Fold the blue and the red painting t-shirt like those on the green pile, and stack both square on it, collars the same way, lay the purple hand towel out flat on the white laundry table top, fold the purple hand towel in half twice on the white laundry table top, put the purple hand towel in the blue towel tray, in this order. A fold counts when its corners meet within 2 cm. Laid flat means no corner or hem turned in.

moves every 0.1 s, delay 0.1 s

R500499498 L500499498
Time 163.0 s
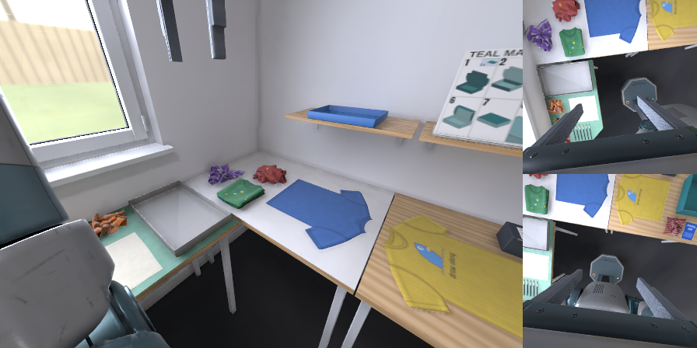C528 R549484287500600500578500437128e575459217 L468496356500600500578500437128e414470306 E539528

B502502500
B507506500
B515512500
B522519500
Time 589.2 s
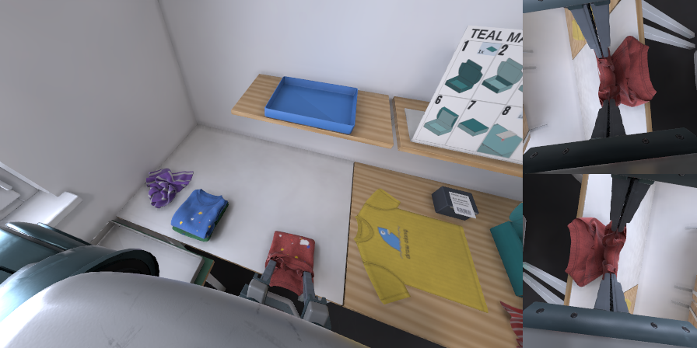C552 R539683281513555583517417553003e614643218 L510683290536555575484583447002e406650265 E518552

R497525491509499497500 L497525490509501497500e500501494
R498522493508499497500 L498522492508501497500e502502495
R498518495507500498500 L498519494507500498500e503502495
R498514496505500499500 L498514496505500499500
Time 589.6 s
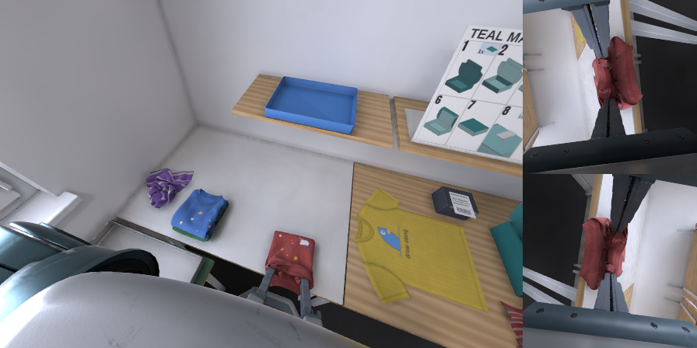C552 R538692278514545588513411543003e611645215 L509692286538546580486589456002e405650262 E518552

R499511497504500499500 L499511497504500499500
R499507498 L499507498
hold
hold
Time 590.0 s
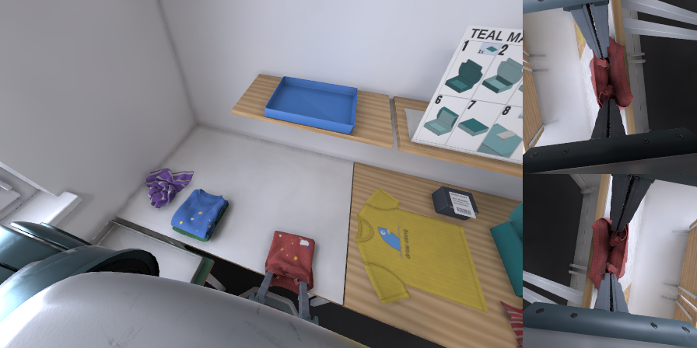C552 R538696277515540590512409539002e609646214 L509696285539541583488591461002e406651261 E518552

hold
hold
hold
R500500500
L500500501
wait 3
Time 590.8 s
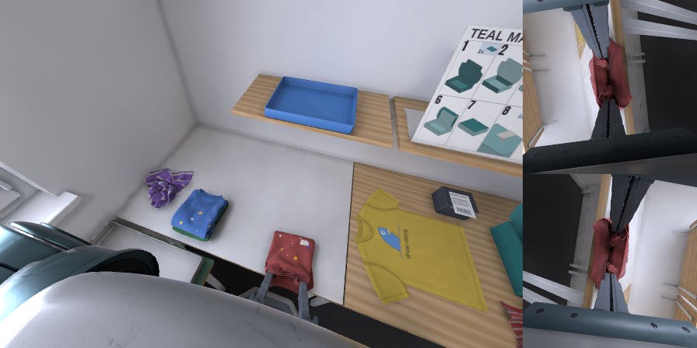C552 R537697277515540590512409539002e609646214 L509697286539541583488591461002e406651261 E518552

R500499500
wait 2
R499500498 L499499498501500500500
R499500497501500499500 L499499497
R498501495502501499500 L498500495502500499500
R498501493 L498501493503500499500
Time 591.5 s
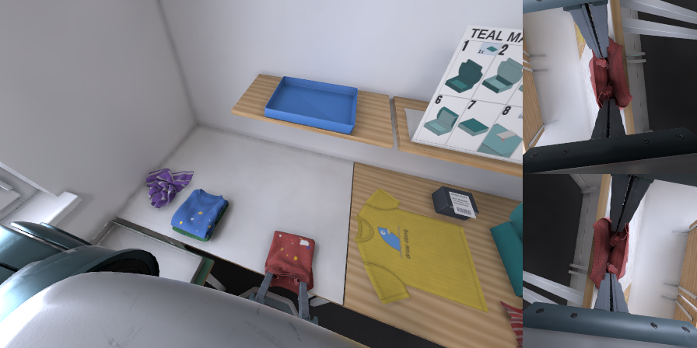C552 R537697277515540590512408538002e609646214 L509697285539541583488591461002e406651261 E518552

R497501492502501499500 L497501491503500499500
R497501491502500499500 L497502490503499499500
R497502490503500499500 L497502491
R498502491 L497502491502500499500
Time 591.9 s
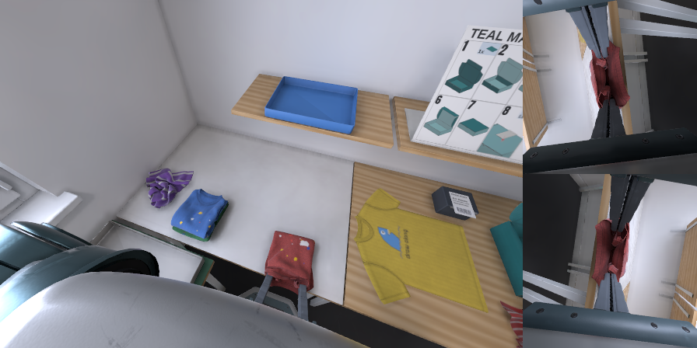C552 R537697274516538591511407536002e607647212 L508697283539538584489593464002e407651259 E518552

R498502493 L498501493
R498501495 L498501495
L499501497501500500500
hold
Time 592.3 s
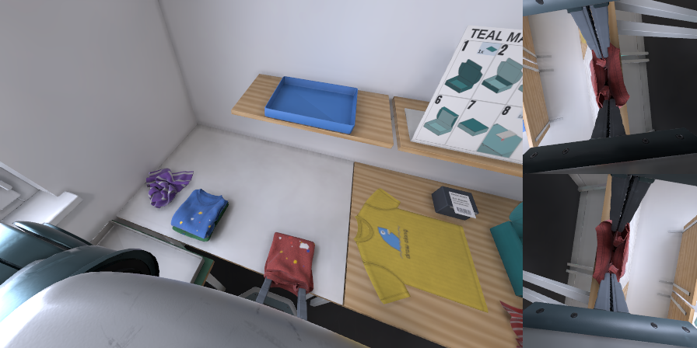C552 R536698272516536592511407534002e605648210 L507698281539536585489593465002e407651257 E518552

hold
hold
hold
R500498499499500500518 L499498500498500500518
R500496498496499501524e505497503 L499496499496500501524
